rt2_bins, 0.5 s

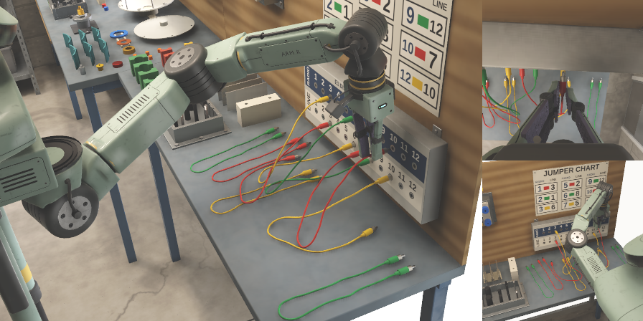R 794 -214 192, 13 -1 -99, -5 -100 0, 11. Base. Camera 177 -955 829, 34 75 -56, 88 -46 -9

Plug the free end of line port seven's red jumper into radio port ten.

0 134 128 129 129 135 128 255 128 128 128
